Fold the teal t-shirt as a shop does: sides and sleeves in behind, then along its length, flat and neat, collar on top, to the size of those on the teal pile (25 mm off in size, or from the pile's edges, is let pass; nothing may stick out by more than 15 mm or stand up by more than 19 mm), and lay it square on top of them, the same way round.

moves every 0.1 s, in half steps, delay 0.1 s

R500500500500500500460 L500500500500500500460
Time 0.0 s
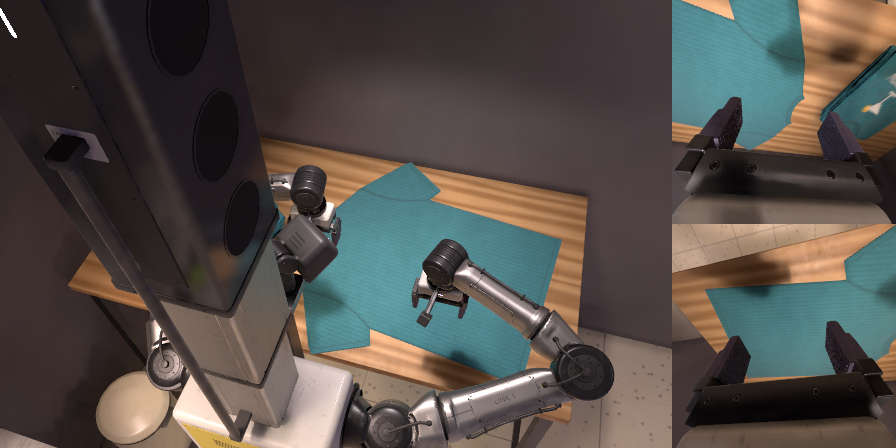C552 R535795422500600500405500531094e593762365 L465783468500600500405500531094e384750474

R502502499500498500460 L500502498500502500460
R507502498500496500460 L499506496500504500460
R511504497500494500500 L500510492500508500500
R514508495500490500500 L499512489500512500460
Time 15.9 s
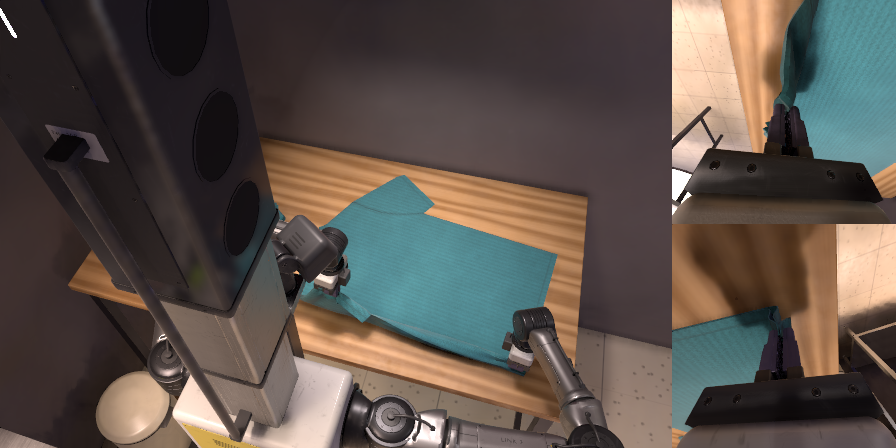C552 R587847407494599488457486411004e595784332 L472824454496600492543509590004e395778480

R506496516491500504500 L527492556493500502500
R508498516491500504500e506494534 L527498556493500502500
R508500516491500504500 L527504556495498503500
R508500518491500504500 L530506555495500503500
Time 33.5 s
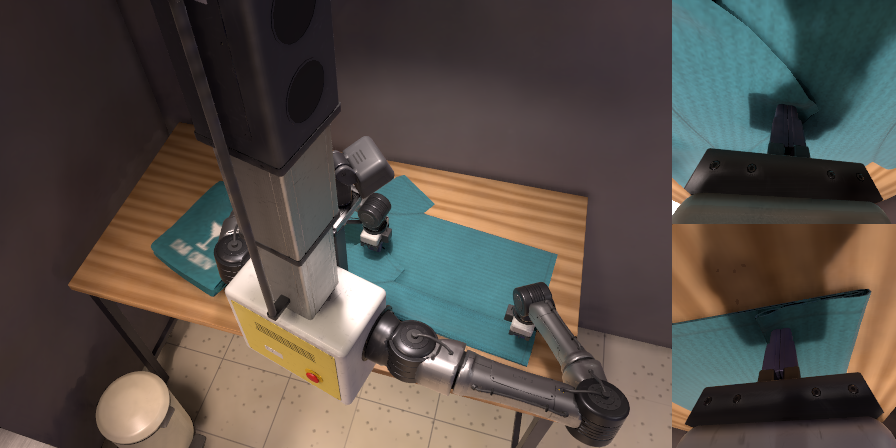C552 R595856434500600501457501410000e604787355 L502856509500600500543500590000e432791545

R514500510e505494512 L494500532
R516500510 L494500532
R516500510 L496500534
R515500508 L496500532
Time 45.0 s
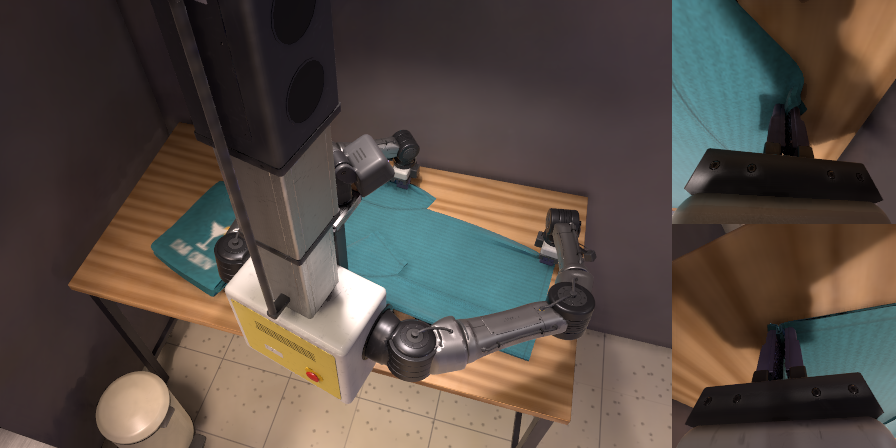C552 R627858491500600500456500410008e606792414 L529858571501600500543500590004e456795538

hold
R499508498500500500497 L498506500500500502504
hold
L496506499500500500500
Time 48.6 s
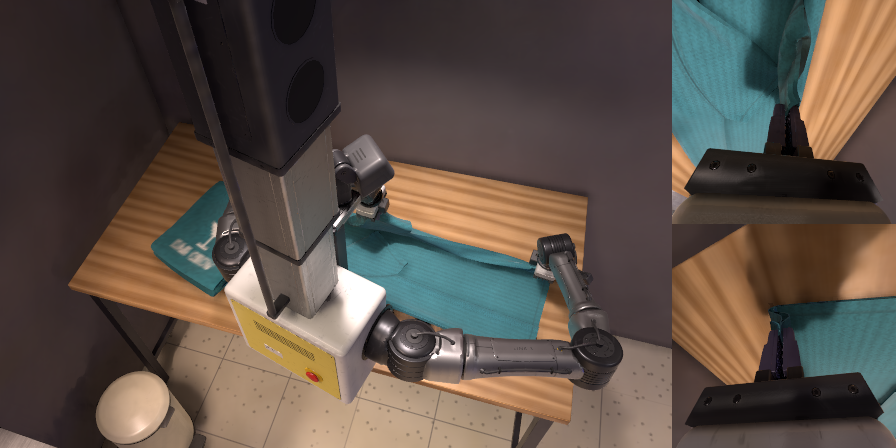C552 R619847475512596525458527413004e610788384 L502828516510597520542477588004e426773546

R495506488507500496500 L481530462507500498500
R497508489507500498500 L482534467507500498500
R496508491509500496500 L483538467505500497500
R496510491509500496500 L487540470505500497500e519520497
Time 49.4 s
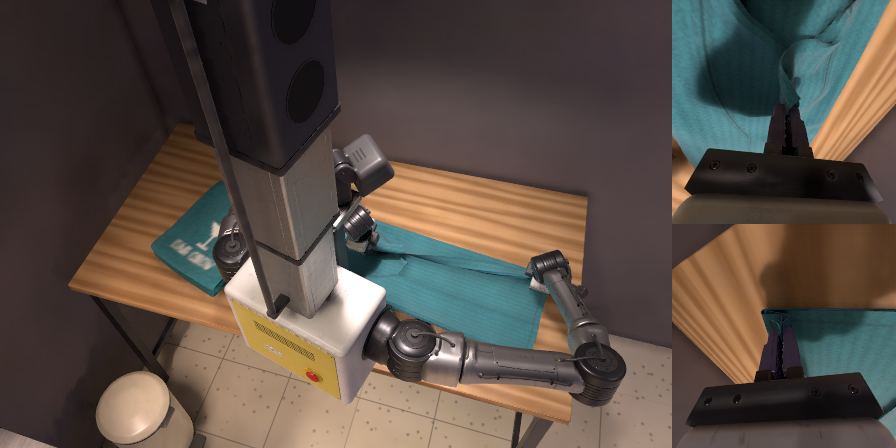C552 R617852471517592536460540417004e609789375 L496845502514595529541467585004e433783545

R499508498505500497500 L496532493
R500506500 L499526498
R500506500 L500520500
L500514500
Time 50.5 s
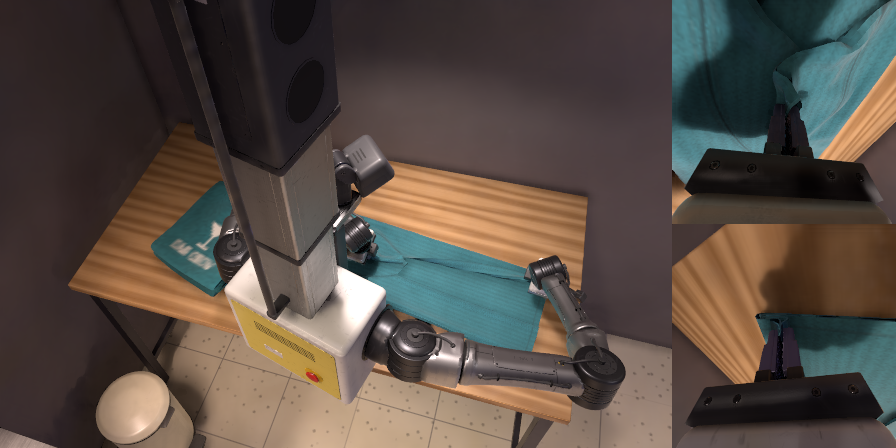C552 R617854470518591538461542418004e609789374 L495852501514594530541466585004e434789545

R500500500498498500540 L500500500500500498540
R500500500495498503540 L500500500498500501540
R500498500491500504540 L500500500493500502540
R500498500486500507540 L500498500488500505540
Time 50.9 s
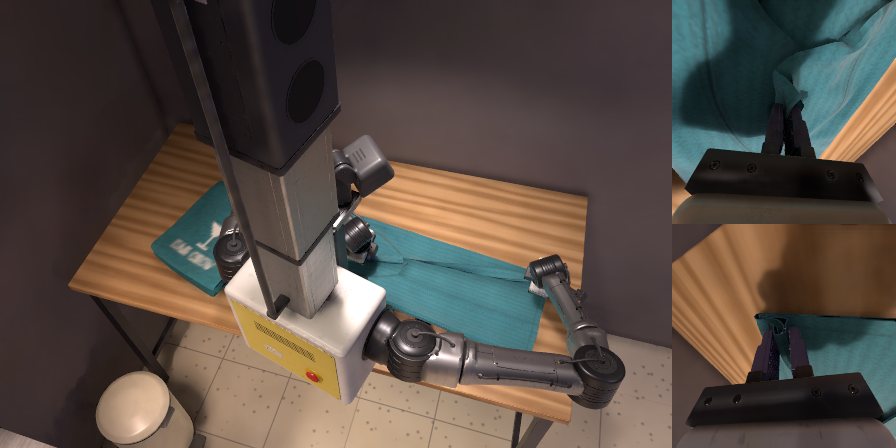C552 R617854470517592536461539417021e609789375 L495852501514595529541468585011e434789545

R500500500481500510540 L500498500485500509540
R502498500479500511536 L500498502484500508540
R502498500476500513500 L500500500482500508536
R500500500474500512500 L500500500479500509500
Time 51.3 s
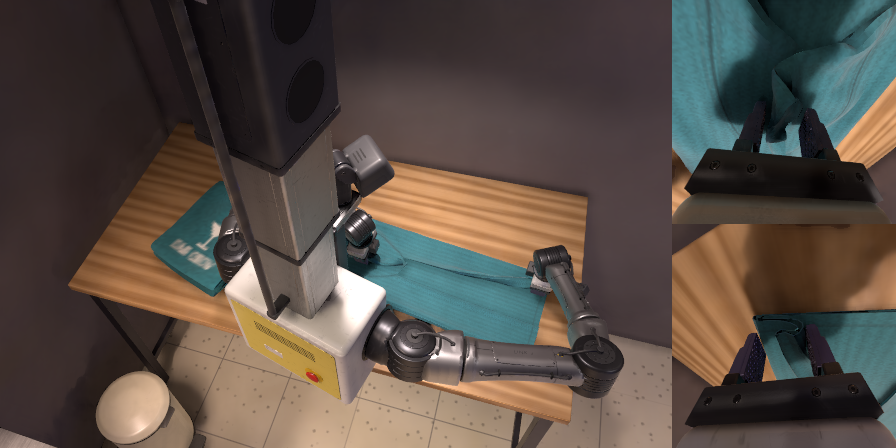C552 R617853470509598519458521412061e610789382 L495852501508598516542482589052e431788545

R498498501474500512500 L500500500479500511500
R500498502477500511500 L500498500481500510500
R500498500479500509500 L500498500484500508500
R498500500486500505500 L502500500
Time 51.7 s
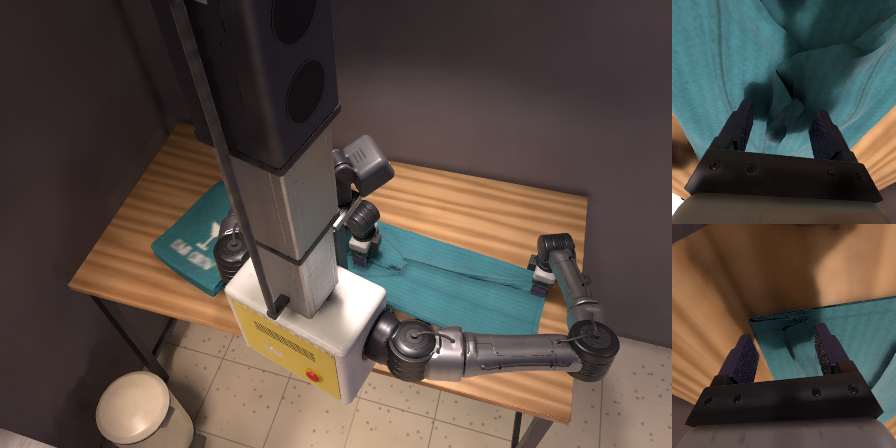C552 R617853470501600503457504410070e610789388 L495852501501600503543497590070e429789546

R496500501493500502500 L508500502496500501500
R491500504495500503500 L512500503496500501500
R486498507495500503500 L517500506495500503500
R484498508493500502500 L523500508493502502500
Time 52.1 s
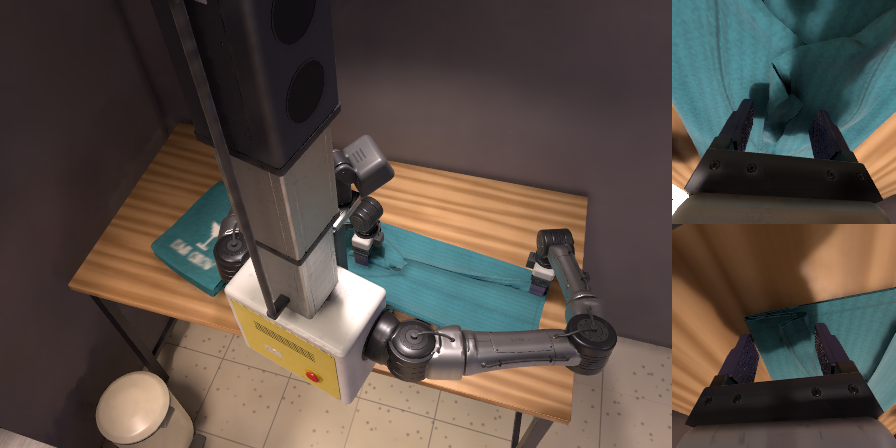C552 R615853471498600497458497410070e610789392 L497852501500600498543502590070e429789545

R481498510493500502500 L526500504493500504500
R477498509493500504500e499496520 L525500498493500504500
R476498506491500504500e499490520 L525502492491500504500
R474502506491500504500e499496522 L525504490491500504500
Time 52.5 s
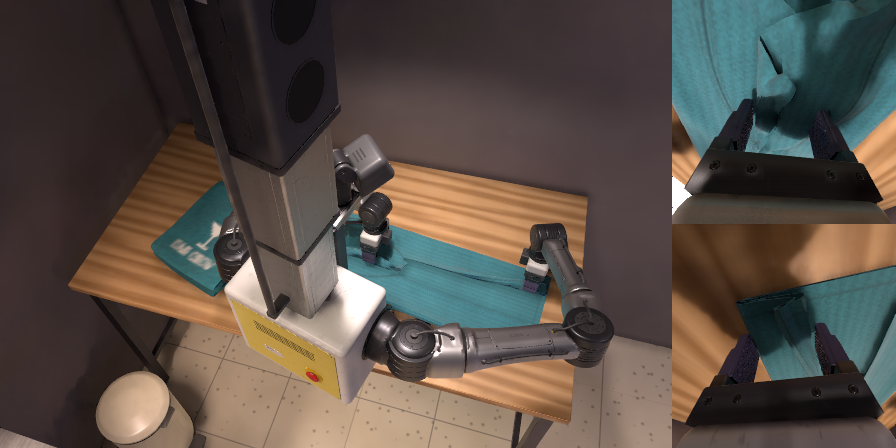C552 R611852473496600492458491410070e610788396 L502852502496600492543508590070e433790545

R472504505493500504500 L526504488490500506500
R473504501493500504500 L524504487490500506500
R476506498491500504500 L521504489491500504500
R483506494491500504500 L512500484491500504500
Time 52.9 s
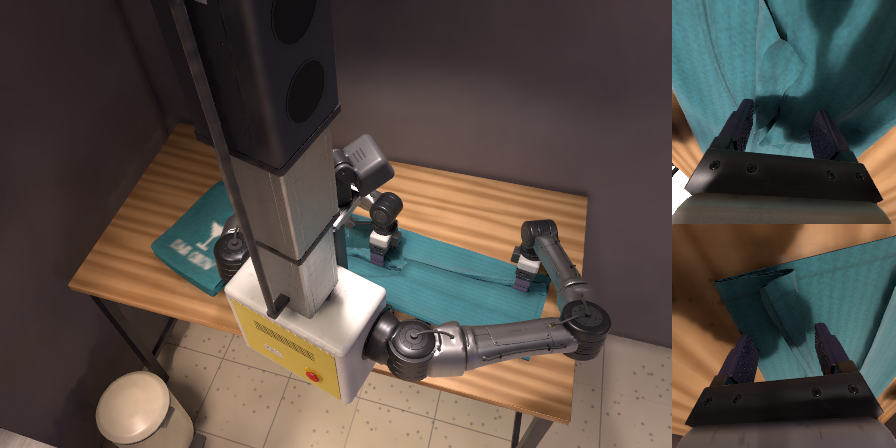C552 R605853473493599485458484411070e609788400 L508853499492599485543517589070e439792543

R486504488493500504500 L501498478491500504500
R488502483495500505500 L494498476493500504500
R489500479495500503500 L490498475493500502500
R491500477496500501500 L487500476493500502500
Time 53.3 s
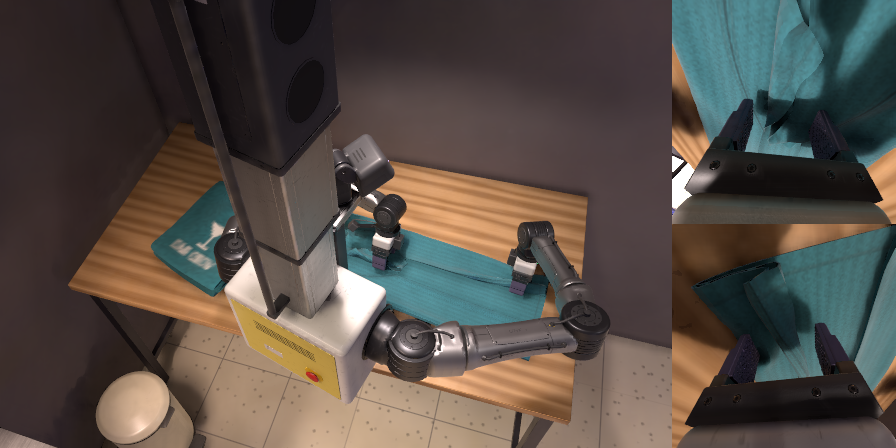C552 R601854470490597480459477412070e609789400 L508852494489597478542524587070e442794542

R495500478496500501500 L485500478495500503500
R498500477 L484498480496500501500e498494501
R500498475498500501500 L482498481496500501500e493496502
R502498476 L480498483
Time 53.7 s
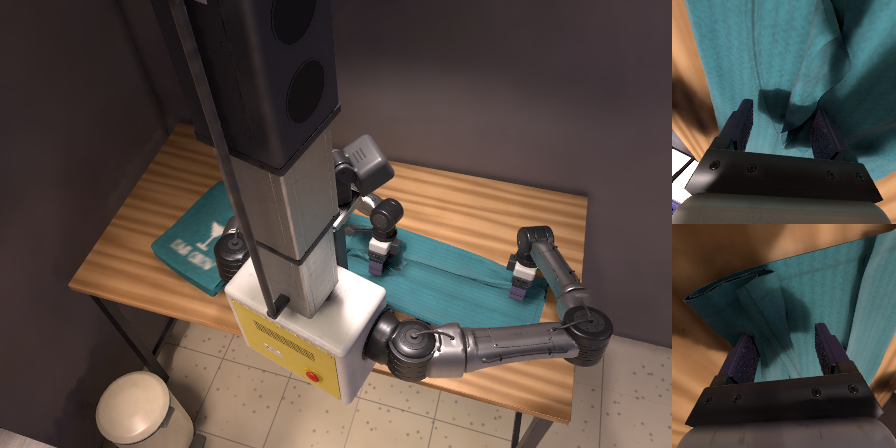C552 R601854465490597478459476412070e610789397 L505852490489596475542528586070e441794543

R502500476498500501500 L478500482497500503500
R504502474 L477500484
R508500475 L477498486498500501500
R510500478 L476498488
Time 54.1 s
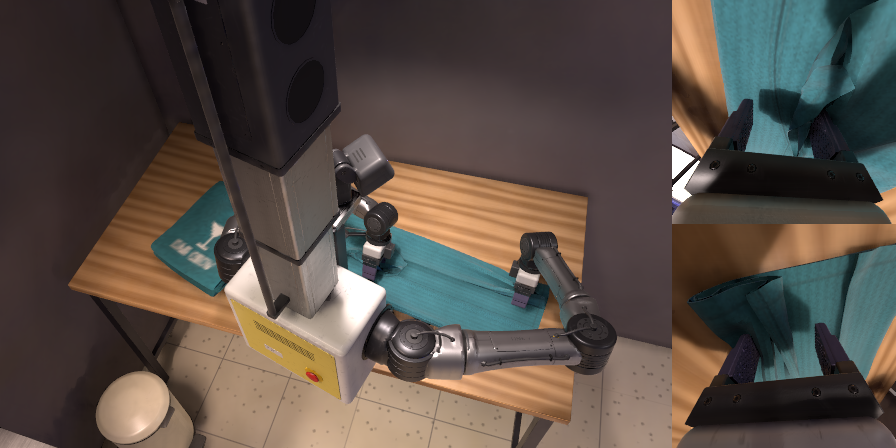C552 R602854460489597477459474413070e610788392 L500852486487595473541530586070e439795543

R509500482 L479500493
R505500487 L485500494
R504500493 L491500496
R501500496
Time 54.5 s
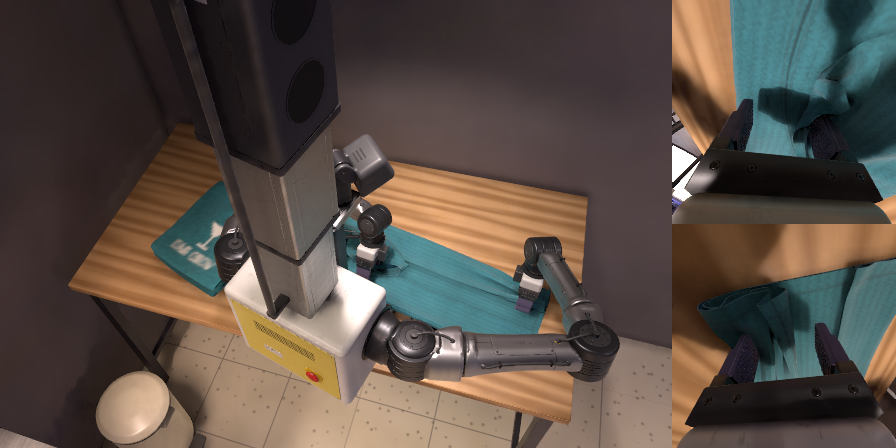C552 R603854456489597477459474413070e610788388 L496852484487595473541530586070e436795544

R500500498
hold
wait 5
R500502502500502500500 L494500499498500500500
L488500497496500501500
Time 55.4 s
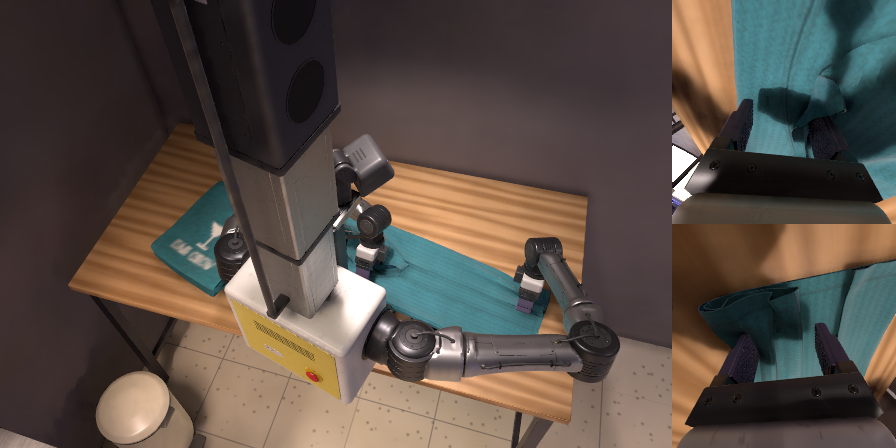C552 R603853456489597477459474413070e610788388 L496852484487595473541530586070e436795544

R501502504 L481498493495500503500
R502500507 L474498487495500503500
R504500509 L467498484493500502500
R503500511 L463498483493500504500
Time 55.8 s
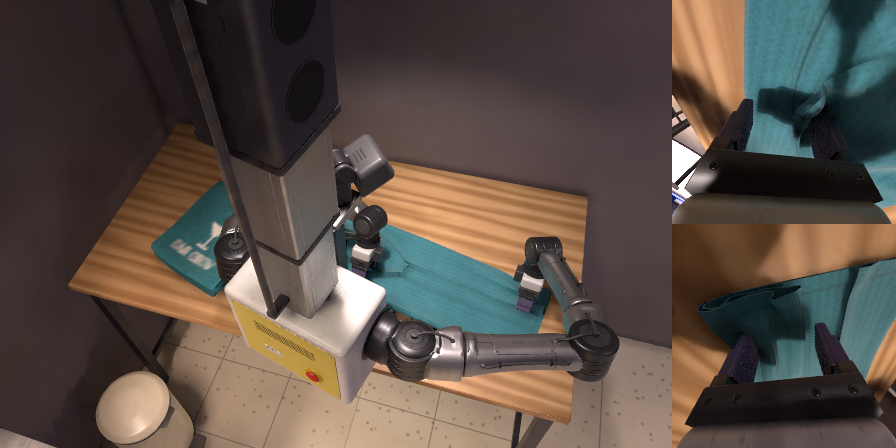C552 R604854457489597477458474413070e610788389 L492852483486594469541534585070e433796544

R501500511 L462498480493500504500
R501500511 L462498478493500502500
R503500511 L462498478495500503500
R503500511 L463498476495500503500
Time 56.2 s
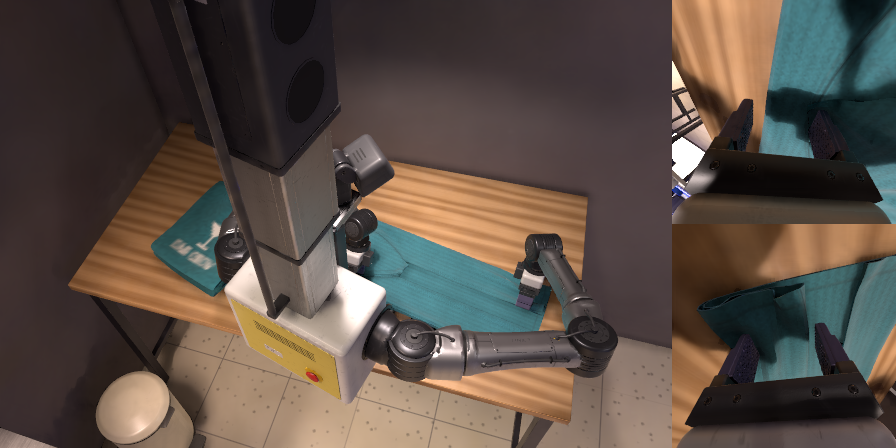C552 R604854459489597477458474413070e610788391 L484851478484592464540539583070e427797545

R504500509 L465498477
R504500509 L468494478498500501500e489496501
R503500511 L484480482500500500500
R503500511 L501468488504500499500
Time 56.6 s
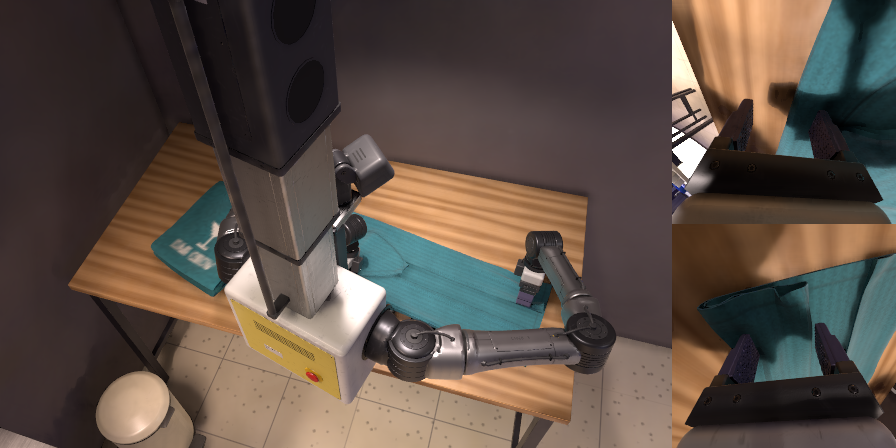C552 R605854462489597477458474413070e610789393 L476850473482591462539542582070e424798545

R503500511 L511462490507500498500
R503500511 L515460491507500496500
R503500511 L518464494509500496500
R503500511e500496510 L523470498509500496500
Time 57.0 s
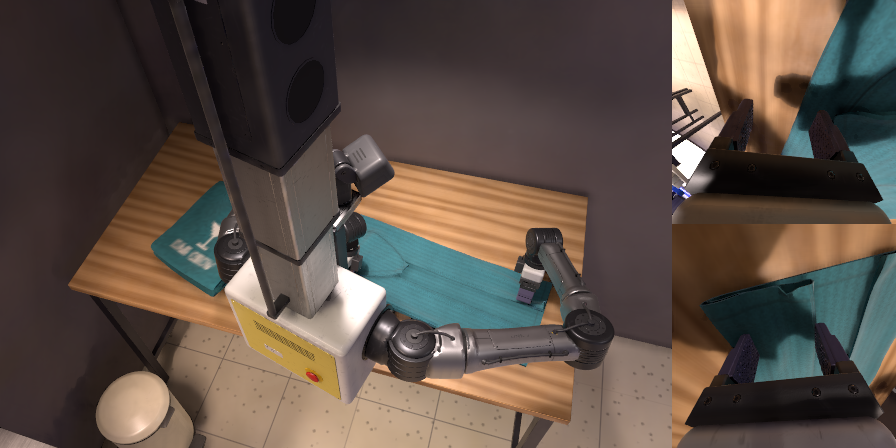C552 R606854464489597477458474413070e610789396 L477842470484593466540537584070e428792545

R504500509e500496510 L531474501509500496500
R504500509e500498510 L534476504509500496500
R504500509e500498510 L533480506510500494500
R502500509 L529486507507500496500
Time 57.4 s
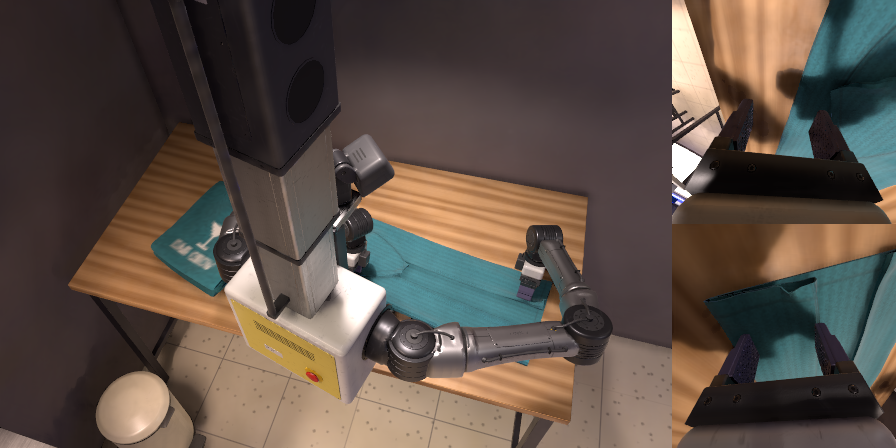C552 R606854466489597477458474413070e610788398 L483836471487596473541530586070e436786545

R500500506 L523490506505500497500
L516494504
L508498502502500499500
hold
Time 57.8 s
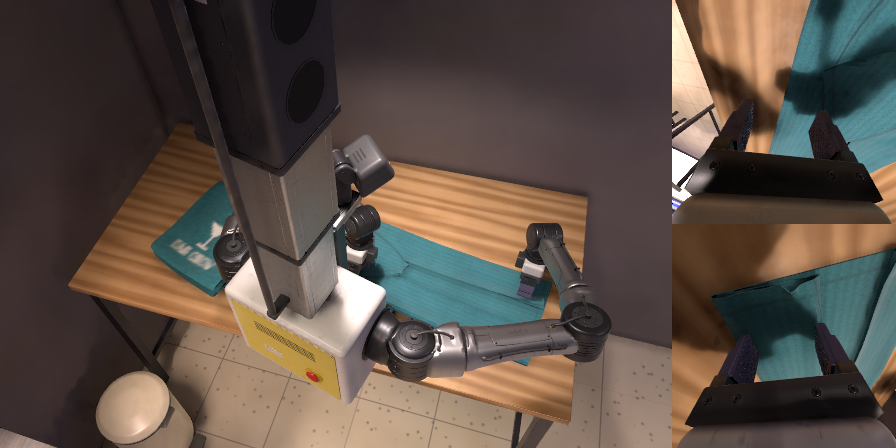C552 R607854468489597477458474413070e609788399 L489834472489597477542525587070e440784544

hold
R500494502500500500493 L501500504500504500493
R500486502 L502498509500506498500
R500480500 L505496514500510498500
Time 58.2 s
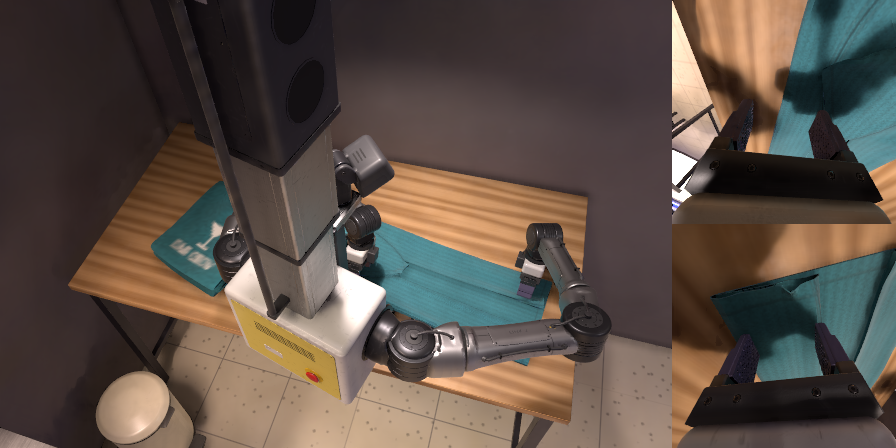C552 R607853468489597477458474413070e609788399 L489834472489597478543524587070e440783544

R498478500 L508496518500514498500
R496470499500500500493 L512496526501518496500
R494460500 L515494532501524494494
R488452499 L515492541501528494500
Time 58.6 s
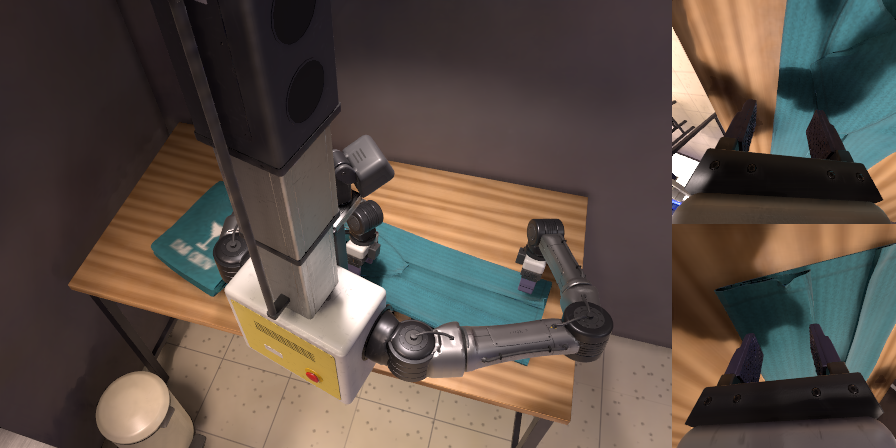C552 R606848468489597477458474413058e610786398 L491833476489597480552523582063e439783544

R482448500500502500500 L513492547503532495500
R469444499500508500500 L513492548503534495500
R457442498500514498500 L512494550501536494500
R445444499501520496500e500472494 L510494552502536492500e477490502
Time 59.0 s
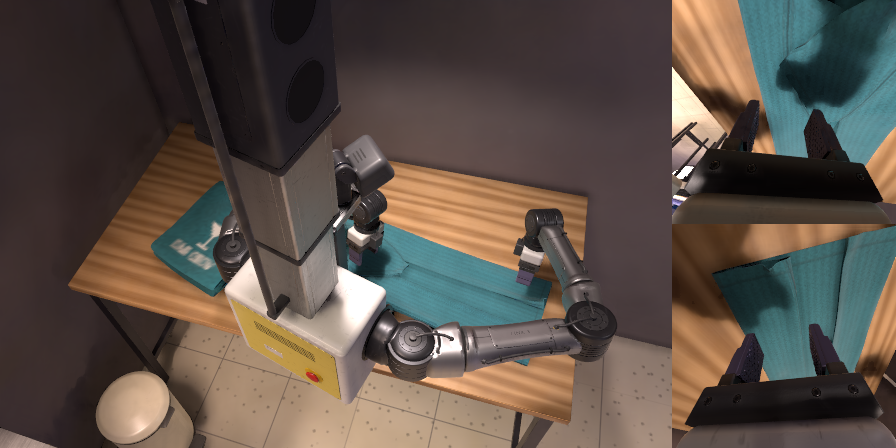C552 R602837467489597477456475414058e610783397 L494831486489598484571519568057e435781545

R435450498499526496500 L507496553504536493500e479488503
R426458500501530496500 L505496555504536493500
R421466501501530494500 L503498554501536494500
R417472502501528494500 L499500553501536494500
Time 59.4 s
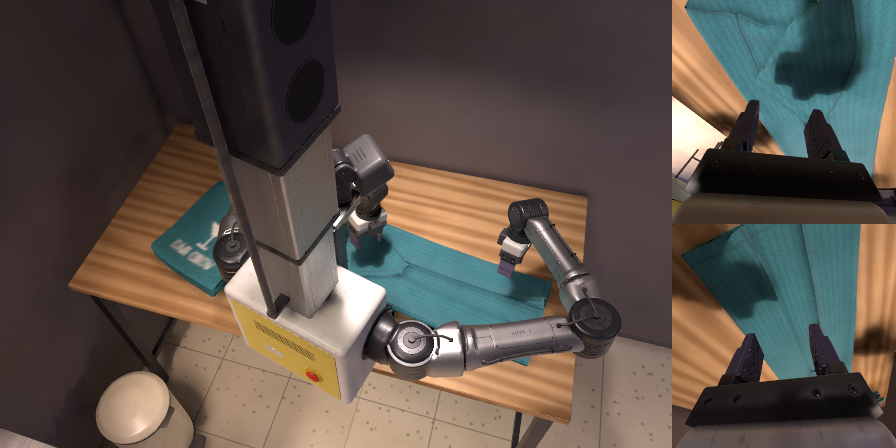C552 R588825467488597481439477424058e610777396 L495830498491599488588513546057e430780546

R414476505501528496500 L497502555504536493500
R414482507501530496500 L495504554504536493500
R414488507501530496500 L493506554504536493500
R414490507503528497500e492482541 L491508553502536492500
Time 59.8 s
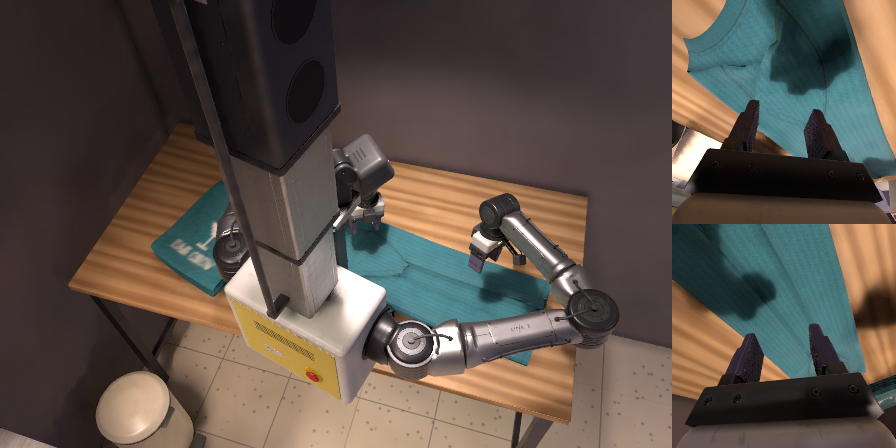C552 R569820468489598484423481439058e609775401 L495831510493599492598508520057e423780546

R413492509503528495500 L489510551501536494500
R413494509501530494500 L488514549503536495500
R413496511501530496500 L486516550504536493500
R414500514501528496500 L484520548502536492500e461506499
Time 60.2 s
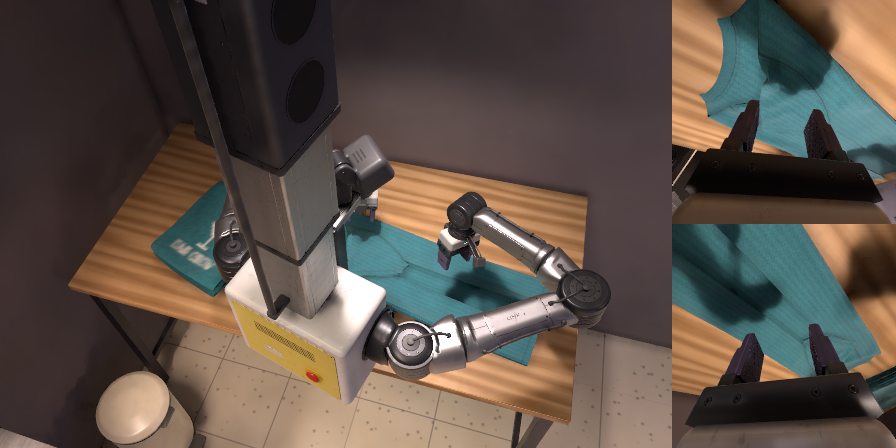C552 R550818469490599488411486457058e607771412 L492833522496600496600504492057e416782546

R414502514503528495500 L483526543502538492500e466506498
R414504514503530495500 L486532540504536493500
R414504514501530496500 L485536535503534495500
R414504516501530496500 L486540530501524496500
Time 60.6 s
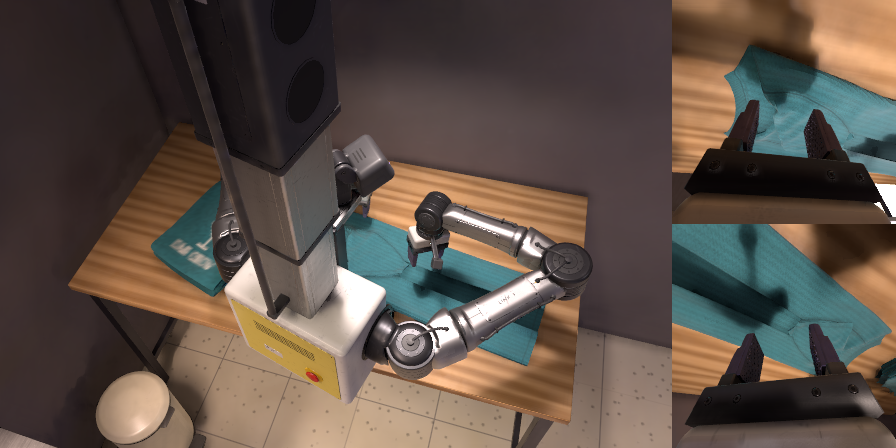C552 R531819472493599492403491478058e601768428 L489839531501600498594498465057e408784546

R415506518501530494500e449480582 L488542524500512498500
R417510519501528494500e443482581 L492540517
R417512519503528497500e436486577 L496536509
R415514520503530497500e430490575 L497530505
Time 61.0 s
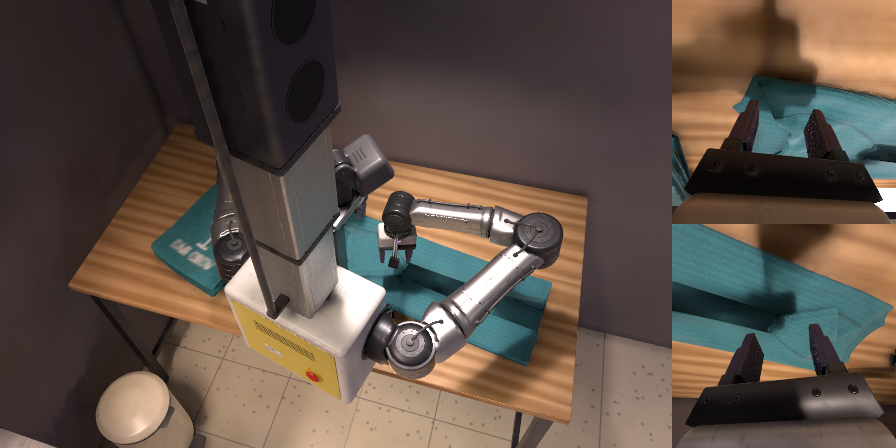C552 R512820475496600494400496500058e589764446 L486847537502600498588497453057e405788545

R417514521501530494500e424496574 L497522503
R418516523501528494500e421500569 L500516502
R420522523503528495500e423500561 L500512500
R420526521503528497500
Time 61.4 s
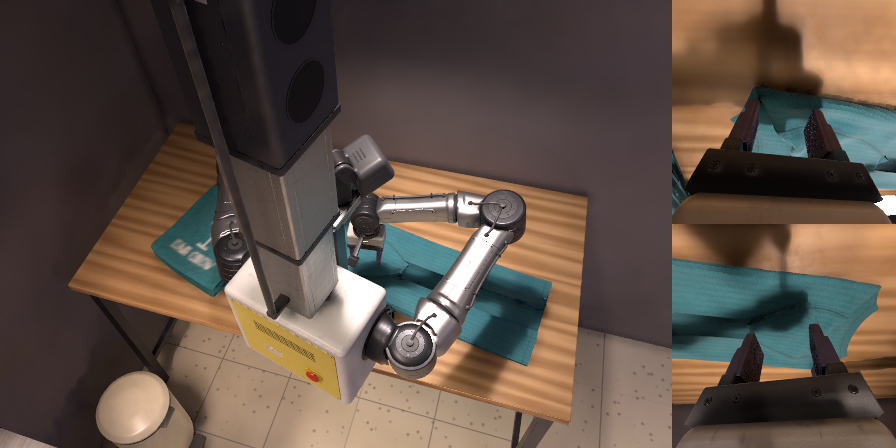C552 R493823480499600496403500522058e572763462 L486853538502600498589497454057e405791545

R422530522503528497500
R426534523501524496500
R430540524501518496500
R437546521502510499500
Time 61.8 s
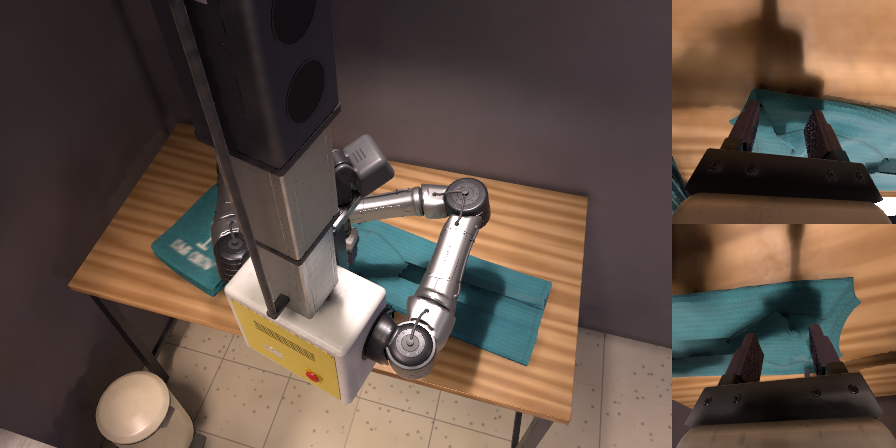C552 R476830484502600498409503542058e554766474 L485854538502600498589497454057e405791545

R446550518
R461552515
R472550512500500500500
R482546508
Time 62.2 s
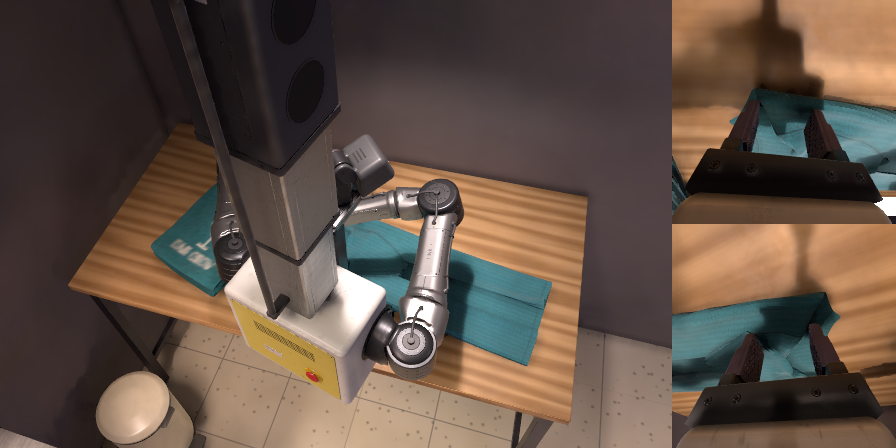C552 R464841488503600498411503546058e541773479 L485854538502600498589497454057e405791545

R489540503
R493532502
R496526501e493512502
R500520502e496504501
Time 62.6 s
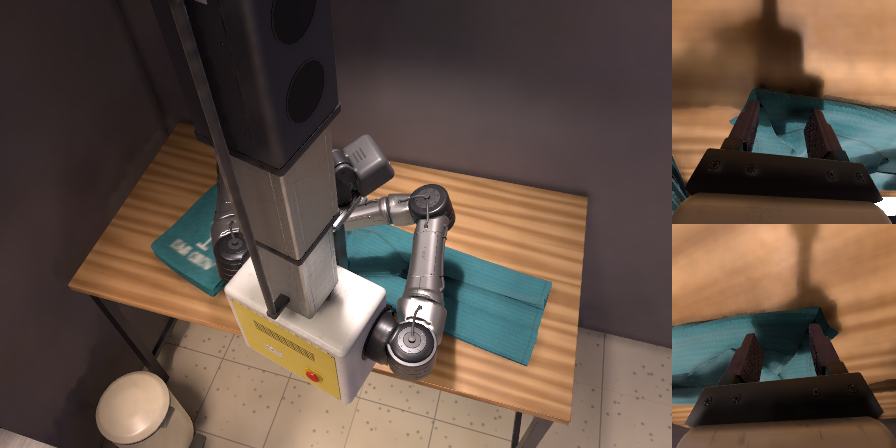C552 R461850490503600498411504546058e537779481 L486854538502600498589497454057e405791545

R500514500
R500508498
hold
hold
